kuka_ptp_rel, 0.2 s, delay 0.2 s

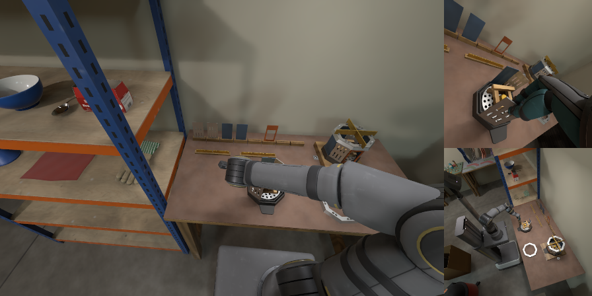R joints -100 -24 -59 138 -67 73 121, 363 70 142, 6 -5 -100, 71 -70 8, 0, tips 12 32 105, 18 42 105, 3 44 105. Torso joints 516. Base. Camera 18 166 667, 68 6 -73, 9 -100 0

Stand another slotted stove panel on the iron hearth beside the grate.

PTP_REL {A1 -0.22, A2 1.02, A3 -1.19, A4 -0.80, A5 1.03, A6 -0.50, A7 0.33}
